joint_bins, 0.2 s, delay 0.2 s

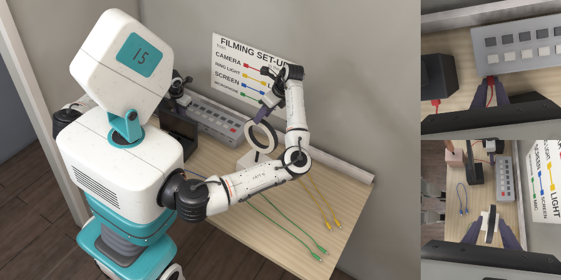R joints 90 34 -66 70 -85 98 -42, 572 -175 1105, 7 33 -94, 98 -18 0, 48. L joints 71 29 -81 58 -107 74 29, 615 252 831, 13 0 -99, 0 -100 0, 20. Torso joints 406. Base. Camera -405 -581 2049, 58 38 -72, 56 -83 2

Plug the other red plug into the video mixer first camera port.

128 127 128 126 128 128 127 95 129 124 128 119 129 127 123 21 128 128 128 128
